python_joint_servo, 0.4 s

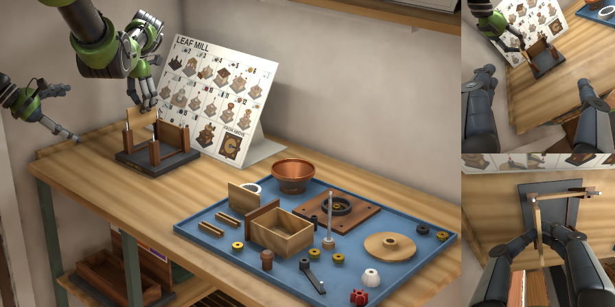R joints -36 36 54 28 -72 120, 563 167 142, 0 -13 -99, 1 -99 13, 0, tips 0 -8 145, 12 9 147, -12 8 147. L joints -12 -53 135 37 -50 24, 307 135 211, 88 -10 -46, -37 -76 -54, 126, tips 0 75 145, 12 -74 147, -12 -74 147. Torso joints 810. Base. Camera -570 -1291 880, 64 63 -44, 69 -72 -3
right.servo_j([-0.622, 0.627, 0.943, 0.481, -1.253, 2.102])
right.gripper.move(0.000)
right.move_thumb(0.000, -0.008, 0.145)
right.move_index(0.012, 0.009, 0.147)
right.move_middle(-0.012, 0.008, 0.147)
left.servo_j([-0.202, -0.929, 2.358, 0.645, -0.877, 0.419])
left.gripper.move(0.126)
left.move_thumb(0.000, 0.075, 0.145)
left.move_index(0.012, -0.074, 0.147)
left.move_middle(-0.012, -0.074, 0.147)
torso.move(0.810)
base.move(0.000, 0.000, 0.000)

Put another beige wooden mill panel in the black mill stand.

right.servo_j([-0.621, 0.666, 0.738, 0.514, -1.109, 2.016])
right.move_thumb(0.000, 0.017, 0.130)
right.move_index(0.012, -0.016, 0.133)
right.move_middle(-0.012, -0.016, 0.133)
